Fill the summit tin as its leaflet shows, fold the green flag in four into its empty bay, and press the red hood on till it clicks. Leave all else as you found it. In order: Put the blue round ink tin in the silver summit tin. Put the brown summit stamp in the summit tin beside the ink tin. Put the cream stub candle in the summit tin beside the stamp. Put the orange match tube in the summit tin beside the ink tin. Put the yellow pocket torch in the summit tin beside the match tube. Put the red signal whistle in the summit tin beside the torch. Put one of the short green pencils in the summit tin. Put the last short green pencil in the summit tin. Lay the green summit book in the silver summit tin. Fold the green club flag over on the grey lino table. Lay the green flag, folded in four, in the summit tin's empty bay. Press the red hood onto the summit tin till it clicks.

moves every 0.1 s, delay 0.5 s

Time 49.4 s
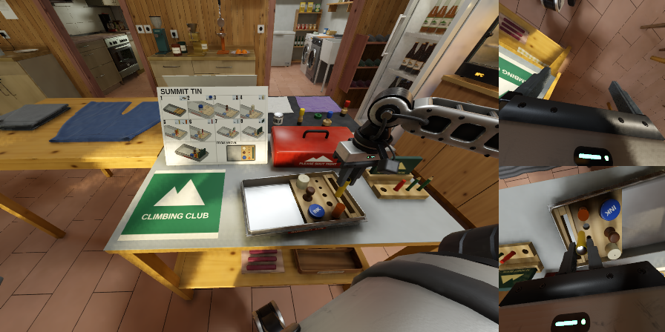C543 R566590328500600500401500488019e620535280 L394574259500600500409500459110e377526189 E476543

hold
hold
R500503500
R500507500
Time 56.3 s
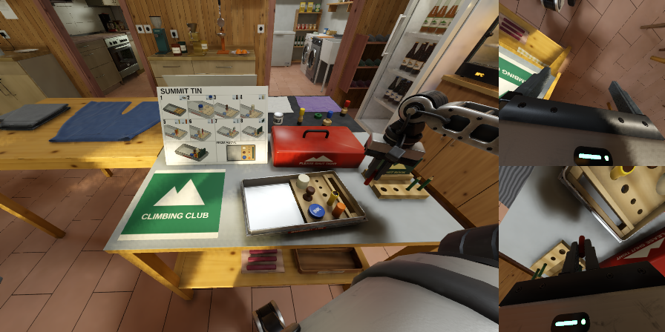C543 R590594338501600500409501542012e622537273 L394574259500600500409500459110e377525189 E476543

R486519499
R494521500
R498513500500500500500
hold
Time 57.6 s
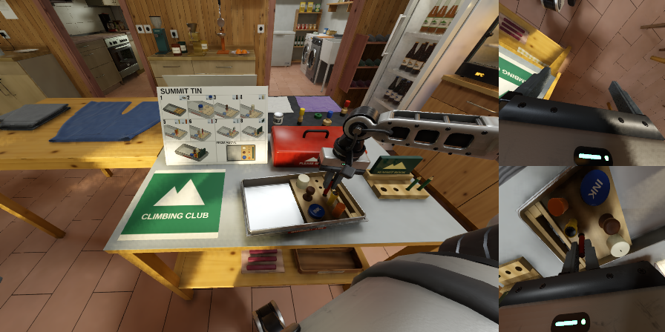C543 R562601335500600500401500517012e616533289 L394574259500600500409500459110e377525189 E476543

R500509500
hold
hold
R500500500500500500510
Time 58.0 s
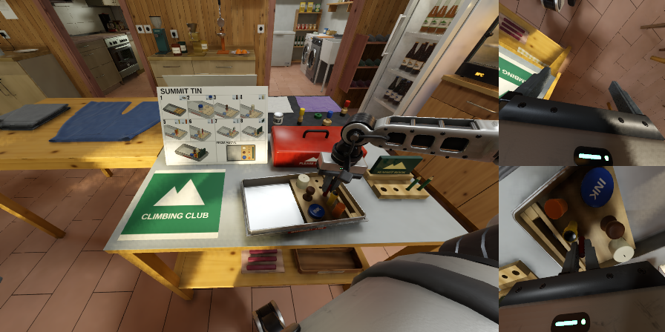C543 R562606335500600500401500517012e616533290 L394574259500600500409500459110e377525189 E476543

hold
hold
hold
R500498500
R500487500
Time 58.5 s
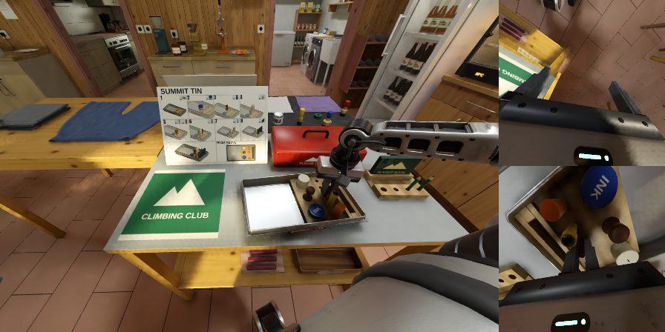C543 R563609335500600500401500517012e616533291 L394574259500600500409500459110e377525189 E476543

R501473500
R508463501
R518461502500502500503
R532472503500507500500
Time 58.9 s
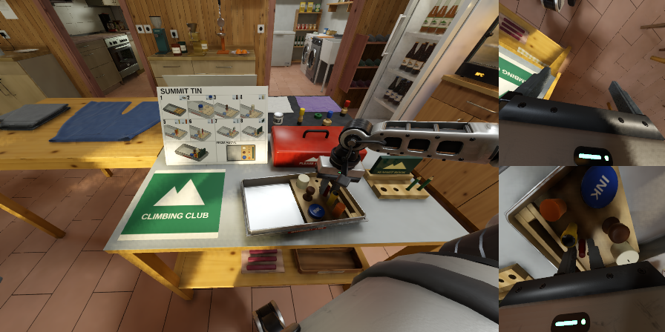C543 R563609335500600500401500517022e616533290 L394574259500600500409500459110e377525189 E476543

R545485504499513500500e509509473
R553492505499515500500e509511472
R556493505500514500500e507510474
R557494505500513499500e505508478
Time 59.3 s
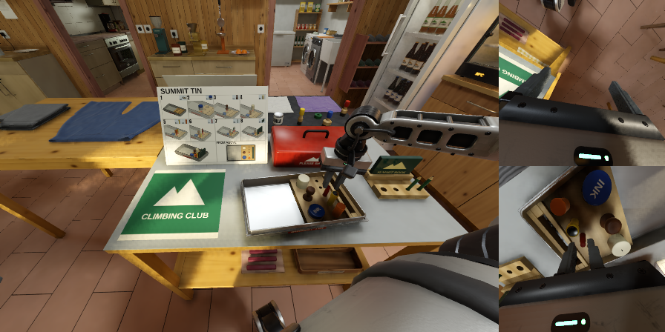C543 R564599335500600501401500517022e617533287 L394574259500600500409500459110e377525189 E476543

R557494505500513499500
R556494505500513499500
R557494505500514500500
R557494506500514500500e500502499
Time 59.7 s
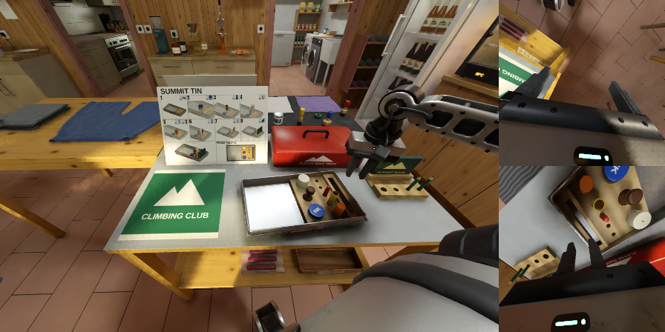C543 R581590337499600500405499532025e621536277 L394574259500600500409500459110e377525189 E476543

R555495506500513499500
R547499505500512499500
R538504503500510499500
R525513503500506499500
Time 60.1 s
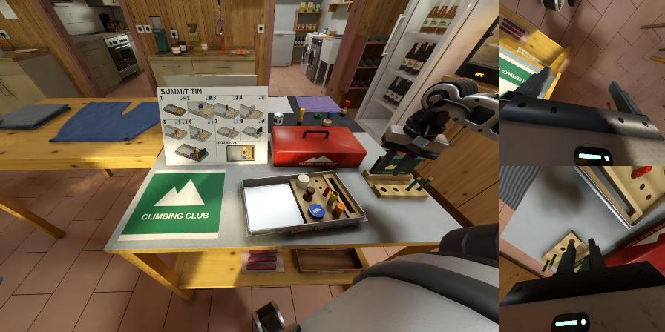C543 R605587339500600500413500550025e623539269 L394574259500600500409500459110e377525189 E476543

R513520502
R504515501
hold
hold
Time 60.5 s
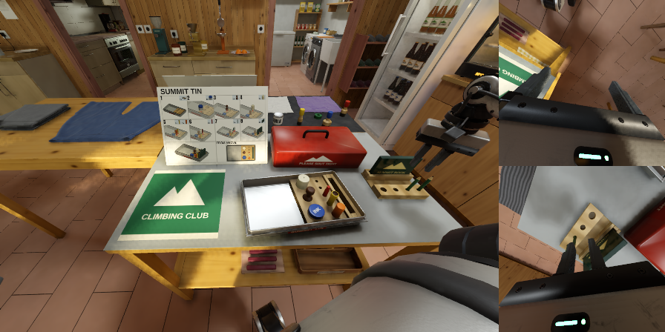C543 R628586341499600500424500566025e623539269 L394574259500600500409500459110e377525189 E476543

R500500500
hold
hold
R500509500
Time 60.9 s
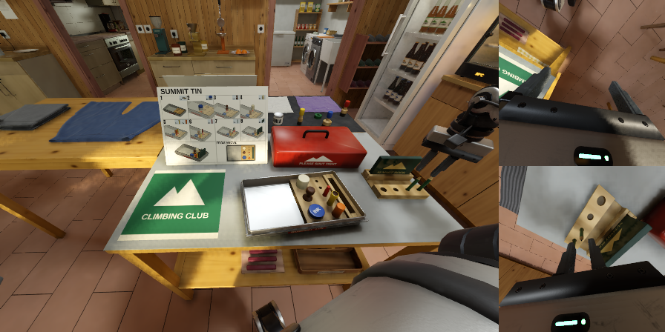C543 R635592341500600500428500570025e622538271 L394574259500600500409500459110e377525189 E476543

R500518500e499505499
R500523500
R500523501
R501522500
R501518500
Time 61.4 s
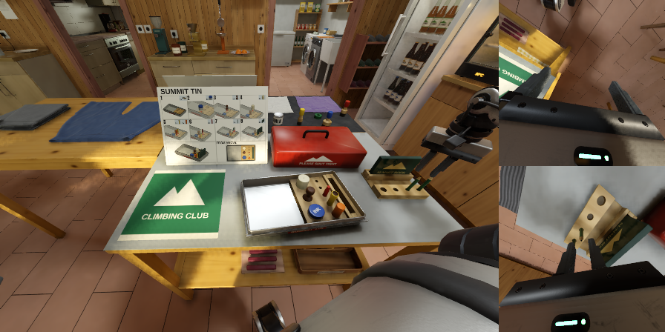C543 R635592342500600500428500569025e622538271 L394574259500600500409500459110e377525189 E476543

R500511500
hold
hold
R500499500501500500475
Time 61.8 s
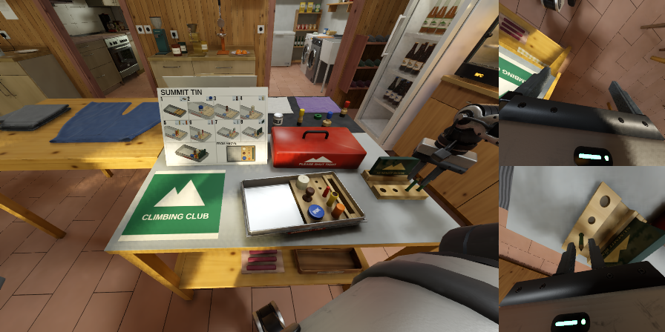C543 R635603342500600500428500569025e622540271 L394575259500600500409500459110e377525189 E476543

hold
R500500500500500500500
R500500500
hold
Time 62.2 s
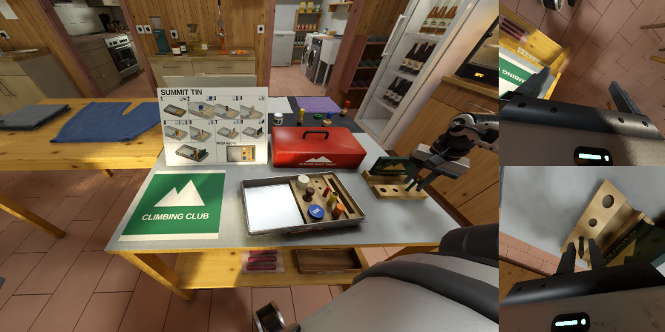C543 R636607342500600500428500569025e622539272 L394575259500600500409500459110e377525189 E476543

hold
R500487500
R498475500
R491470500500498500500
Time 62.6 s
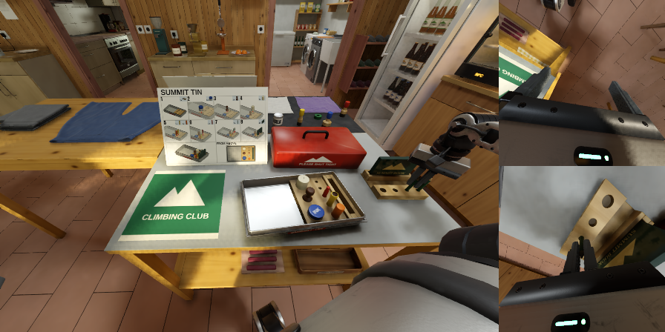C543 R636606342500600500428500569009e622539271 L394575259500600500409500459110e377525189 E476543

R482473500500496500500
R470482500500490500500e501502498
R460491501499484500500e500502500
R453496501499482500500e499503504
R448498502500481500500
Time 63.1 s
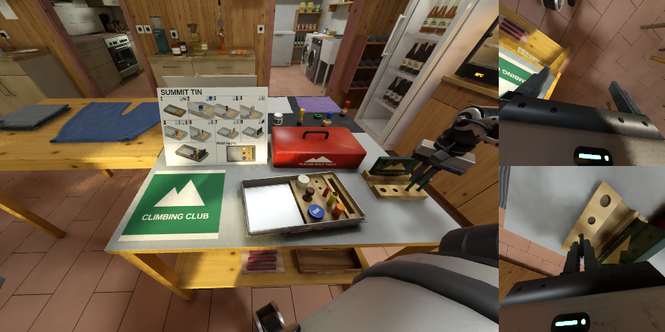C543 R635601342500600500428500569009e622539271 L394575259500600500409500459110e377525189 E476543

R446499502500481501500
R445498501500481501500
R445498501500481501500
R446498501500481500500
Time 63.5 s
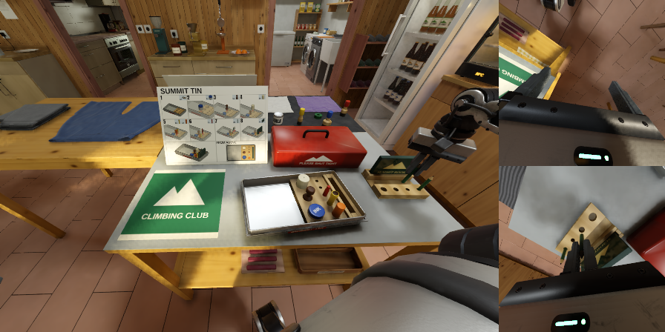C543 R624592342501600500419500559009e623538269 L394574259500600500409500459110e377525189 E476543

R446498502500481500500
R447498501500482501500
R452499501500482501500
R458501501500483500500
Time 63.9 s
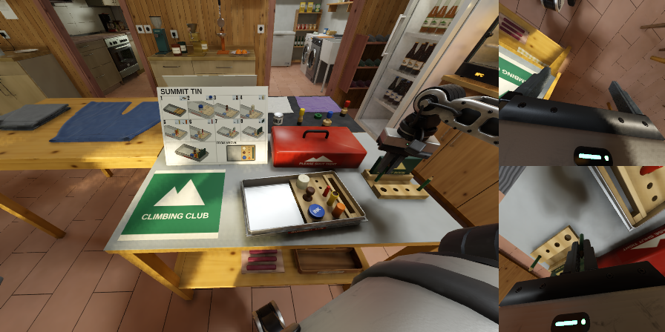C543 R601591342500600500406500534009e622537273 L394574259500600500409500459110e377525189 E476543

R467506501500487500500
R477512501500493500500
R487519500500497501500
R493521500
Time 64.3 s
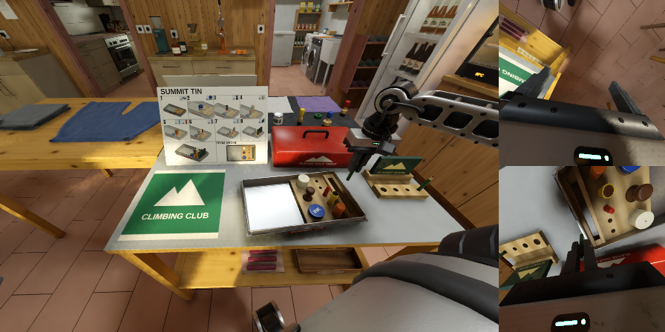C543 R578591343500600500400500506009e619534284 L394574259500600500409500459110e377525189 E476543

R498514500
hold
R500500500
hold
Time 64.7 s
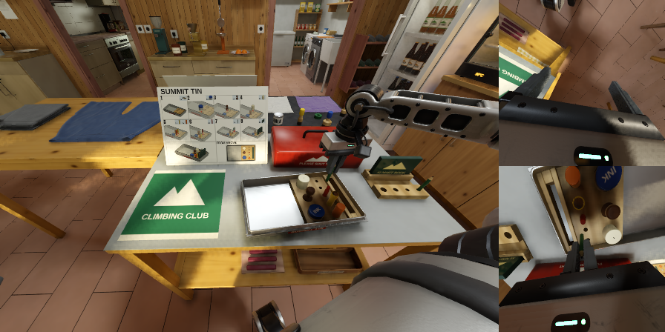C543 R563593343501600500401501487009e614532293 L394574259500600500409500459110e377525189 E476543

hold
hold
R500504500
R501507501
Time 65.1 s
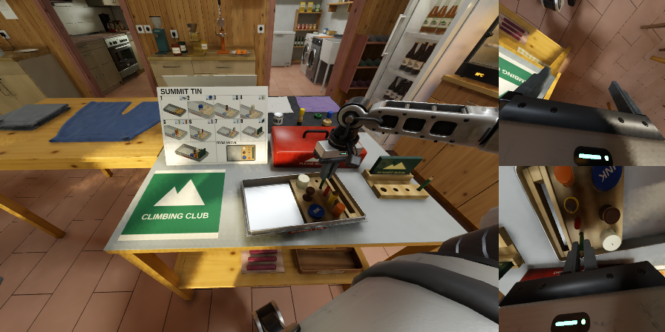C543 R561599343500600500401500487009e613532294 L394574259500600500409500459110e377525189 E476543

R501510501
R500511500
R500513500
R500512500
R500508500
hold
